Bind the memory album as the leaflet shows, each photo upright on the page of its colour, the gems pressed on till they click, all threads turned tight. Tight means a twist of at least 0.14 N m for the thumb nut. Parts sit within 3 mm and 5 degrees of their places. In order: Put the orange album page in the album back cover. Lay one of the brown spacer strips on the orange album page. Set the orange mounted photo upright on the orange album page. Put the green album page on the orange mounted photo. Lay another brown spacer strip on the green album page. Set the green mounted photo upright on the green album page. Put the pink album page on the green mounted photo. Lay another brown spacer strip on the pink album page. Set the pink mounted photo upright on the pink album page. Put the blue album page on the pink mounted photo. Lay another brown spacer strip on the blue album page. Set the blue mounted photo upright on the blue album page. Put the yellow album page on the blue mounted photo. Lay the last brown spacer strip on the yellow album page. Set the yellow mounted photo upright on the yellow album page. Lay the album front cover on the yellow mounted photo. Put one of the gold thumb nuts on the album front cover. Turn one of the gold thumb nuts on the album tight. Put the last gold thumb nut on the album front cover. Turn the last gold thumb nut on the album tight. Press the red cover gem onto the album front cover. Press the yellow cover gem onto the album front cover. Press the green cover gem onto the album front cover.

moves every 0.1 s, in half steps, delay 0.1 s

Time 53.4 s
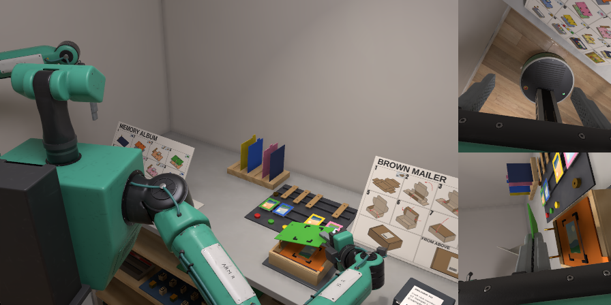C527 R565694495469522592520597484001e514673382 L369632578499600500597501478110e280590552

hold
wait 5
R496498501
hold
hold
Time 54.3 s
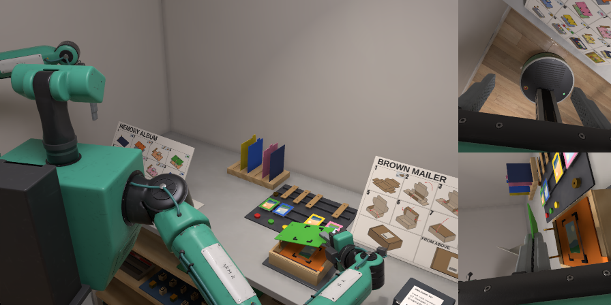C527 R565694496469522592520597483001e514673382 L369632578499600500597501478110e280590552

hold
R498500498
R498504498
R498510498502500502500
R498514500
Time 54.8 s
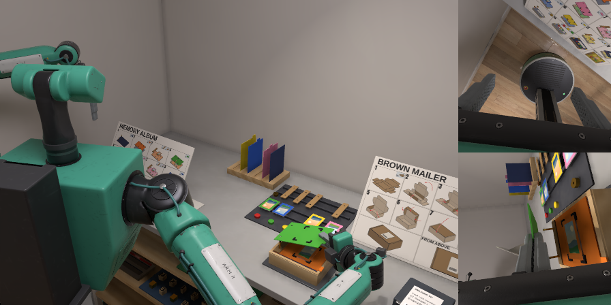C527 R564695496469522592520597484001e514673382 L369632578499600500597501478110e280590552

R498514500
R498512498
R498512498
R498512498
